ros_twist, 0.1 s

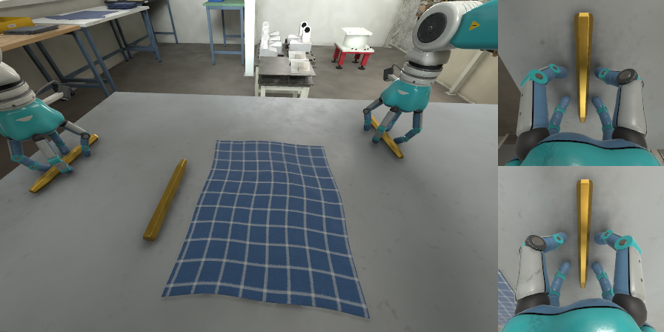R 581 -277 892, 1 1 -100, -65 -76 -2, 56, tips 0 -35 123, 34 0 123, 0 34 122, -34 0 123. L 413 424 892, 0 0 -100, 70 -72 0, 56, tips 0 35 123, 34 0 123, 0 -34 123, -35 0 122. Base. Head 6 45. Camera 154 8 1169, 71 7 -70, 10 -99 0

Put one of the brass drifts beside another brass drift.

right_twist: {linear: {x: 0.004, y: 0.000, z: 0.028}, angular: {x: 0.00, y: 0.00, z: 0.00}}
right_gripper: {position: 0.052}
right_thumb: {thumb_x: 0.000, thumb_y: 0.050, thumb_z: 0.000}
right_index: {index_x: -0.040, index_y: 0.000, index_z: 0.000}
right_middle: {middle_x: 0.000, middle_y: -0.030, middle_z: 0.000}
right_ring: {ring_x: 0.028, ring_y: 0.000, ring_z: 0.004}
left_twist: {linear: {x: 0.013, y: 0.001, z: 0.058}, angular: {x: 0.00, y: 0.00, z: 0.00}}
left_gripper: {position: 0.052}
left_thumb: {thumb_x: 0.000, thumb_y: -0.031, thumb_z: 0.009}
left_index: {index_x: -0.035, index_y: 0.000, index_z: 0.002}
left_middle: {middle_x: 0.000, middle_y: 0.034, middle_z: 0.002}
left_ring: {ring_x: 0.032, ring_y: 0.000, ring_z: 0.001}
cmd_vel: {linear: {x: 0.000, y: 0.000}, angular: {z: 0.00}}
head: {pan: 0.00, tilt: 0.00}
